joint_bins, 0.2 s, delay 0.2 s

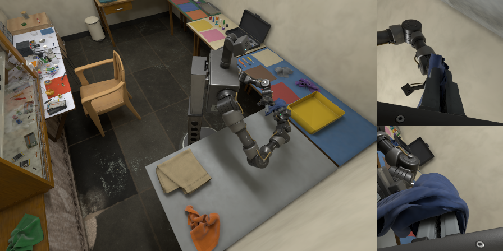R joints 41 41 -51 108 -25 23 172, 506 -50 1031, 11 99 6, 43 -11 90, 4. L joints 30 18 -34 90 -62 21 48, 456 -34 921, -11 -99 0, 93 -11 -35, 4. Torso joints 731. Base. Camera -115 -977 2038, -3 56 -83, 100 7 1

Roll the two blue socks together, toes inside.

118 114 155 127 100 122 127 9 129 128 127 125 128 130 124 9 128 128 128 128
